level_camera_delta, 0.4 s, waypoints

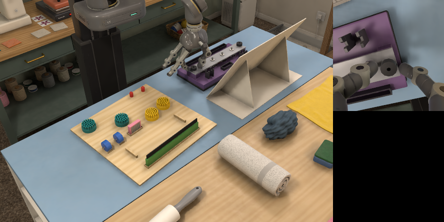R 83 863 1345, 0 100 0, -94 0 -35, 33, tips 0 -29 176, 30 122 160, 0 27 178, -30 124 157. Base. Camera 1808, -3 64 77, 100 4 0

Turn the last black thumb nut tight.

R500500499500412500499t500500500i500503497m500499500r500501499 B501500500
